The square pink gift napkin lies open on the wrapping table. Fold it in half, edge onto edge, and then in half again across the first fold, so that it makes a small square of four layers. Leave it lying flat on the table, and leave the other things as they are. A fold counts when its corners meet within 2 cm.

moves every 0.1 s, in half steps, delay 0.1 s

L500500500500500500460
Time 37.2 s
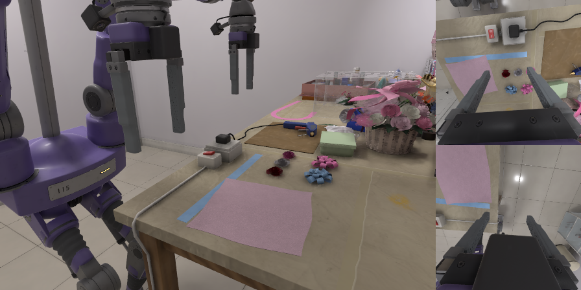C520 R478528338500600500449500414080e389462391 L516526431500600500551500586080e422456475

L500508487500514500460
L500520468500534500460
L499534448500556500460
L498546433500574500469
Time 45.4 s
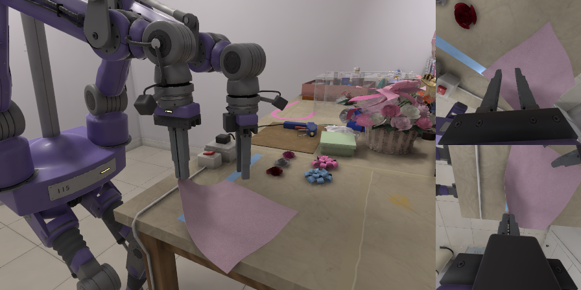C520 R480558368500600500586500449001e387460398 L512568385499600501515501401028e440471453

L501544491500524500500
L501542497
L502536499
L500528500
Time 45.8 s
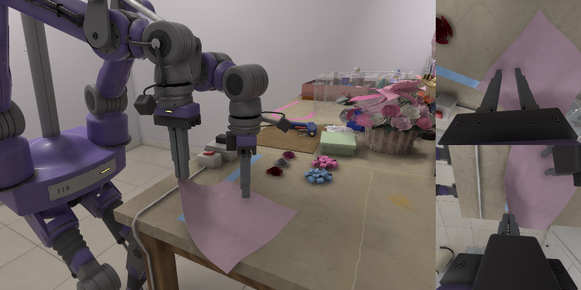C520 R480558368500600500586500449001e387460398 L513578383500600501499501400028e443476449

L500516500
hold
L500506500500500500500
hold
R502502499 L501506502
R509512497500492500500 L511506502500496500500
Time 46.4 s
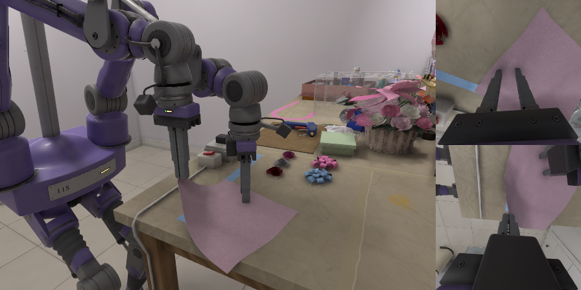C520 R480558368500600500586500449001e387460398 L513580383500600500499500400028e444477448

R517522494500486500500 L523506505500492500500
R527532491500480500500 L537506509500486500500
R534538488500474500500 L544506511500484500500
R536542488500474500500 L548506511500482500500
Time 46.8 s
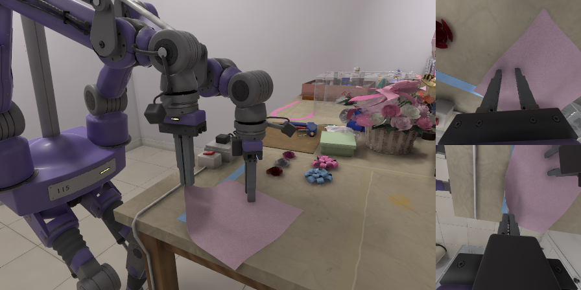C520 R483562367500600500591500458001e392462396 L517580384500600500504500400028e446479448

R535542486500474500500 L547506509500482500500
R535540486500474500500 L546506510500484500500
R535536486500476500500 L544506511500484500500
R532532487500478500500 L537506509499486498500
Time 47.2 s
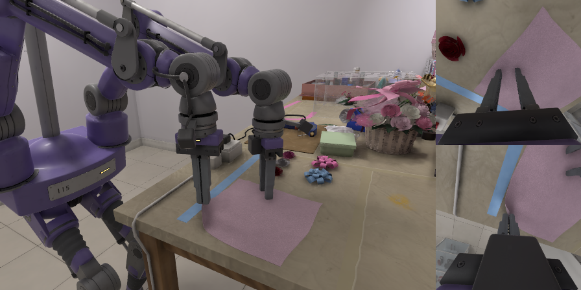C520 R491571364500600500597500477001e401469393 L526580386499600500517500401028e451484447

R524526490499482498500 L530502509499488498500
R513514494 L514486510
L494464515
L472454529
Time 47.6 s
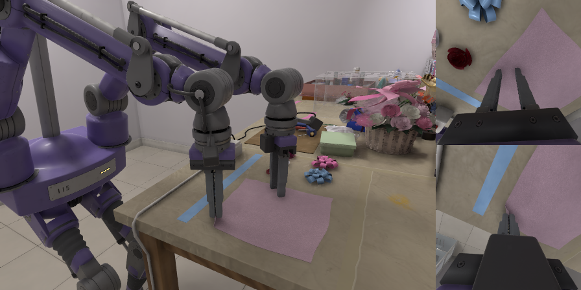C520 R496577361500600500599500490001e406473391 L532579388500600500525500403028e453486448

L457458546
L447472556498500501500
L446488558498500501500
L457504546
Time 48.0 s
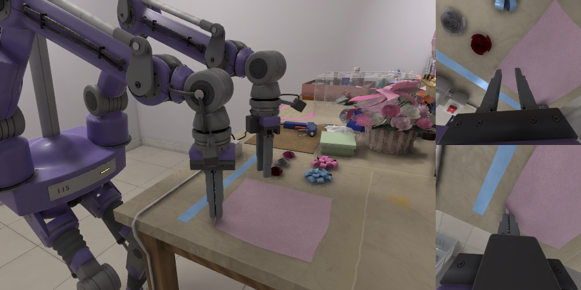C520 R496577361501600500599499490001e406473391 L524571397500600499525499403028e445473455

L472512529500500500500
L487510513
hold
hold
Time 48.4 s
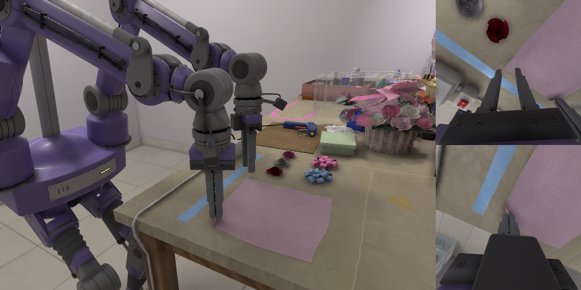C520 R496577361501600500599499490001e406473391 L517572404501600498525498403028e440468460

hold
L498522501
L494544502
L496542501
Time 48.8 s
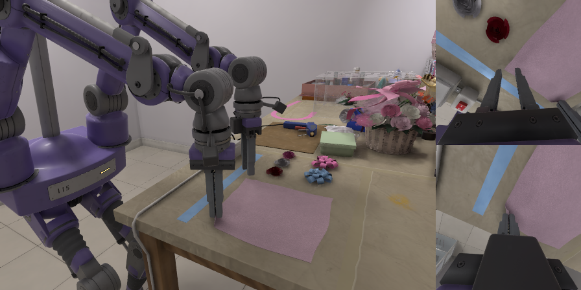C520 R496577361501600500599499490001e406473391 L517575404500600499525499403028e440468459

L498530501
L500516500
hold
hold
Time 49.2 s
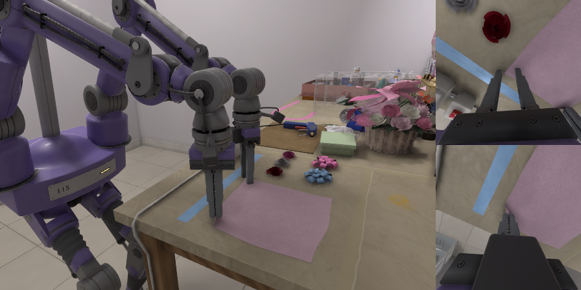C520 R496577361501600500599499490001e406473391 L516580404501600498525498403028e442470458

R502500499501498502500 L500506500500500500472
hold
R502502499500500500500
R500502500
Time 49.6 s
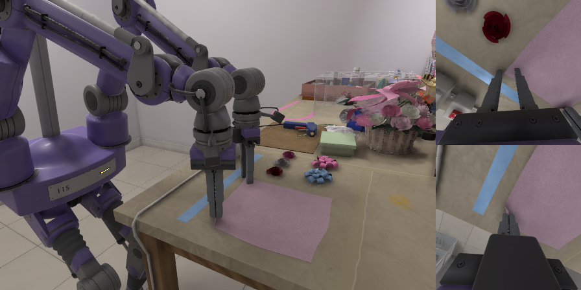C520 R496577361500600500600500490001e406474391 L516580404501600498525498403019e442470458

hold
hold
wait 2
R494484502498504501500 L496488501501492502500
R487466506498510501500 L492468503501482502500
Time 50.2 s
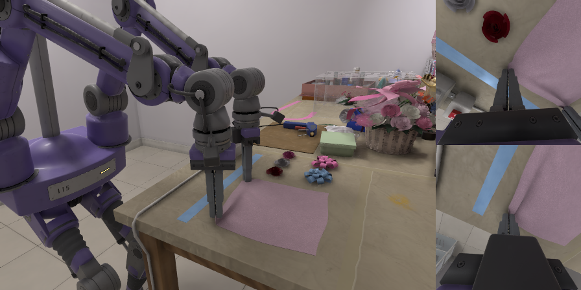C520 R496577362500600501600500490001e406473391 L516580404501600498525498403002e442470458

R475452515500522500500 L485448505502460499500
R466446518500534500500 L477436508502440499500
R460448520500538500500 L470436510503432501500
R457454523500536500500 L467442513501432502500
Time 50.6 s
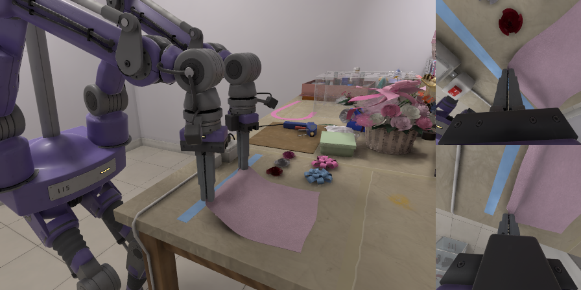C520 R491567364500600500597500474001e399467394 L513570405501600499552499414002e436465461

R459462522500532500500 L467450515501440502500
R464472518501528502500 L472462516503452501500
R480484509501516502500 L482480510502472499500
R494496502 L495494504500490500500
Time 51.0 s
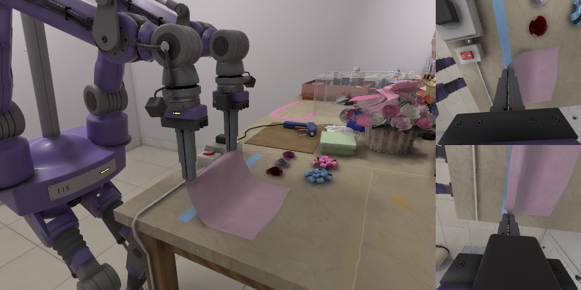C520 R482559369500600500587500451001e389461397 L506559408500600500584500445002e429460467

hold
hold
hold
hold
R517504488 L518504490
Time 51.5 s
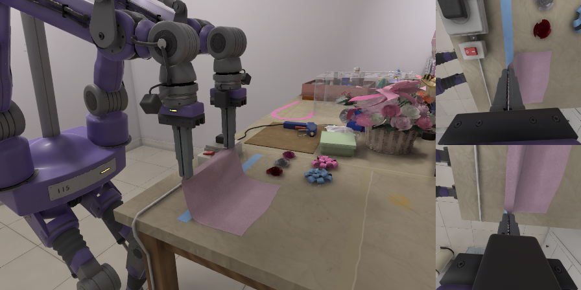C520 R482558369500600500586500449001e388460398 L505558409500600500586500449002e428459467

R537510477500502500500 L538510476
R550522468 L554522467500502500500
R557532464500502500500 L562532464
R556540466 L560542465500502500500
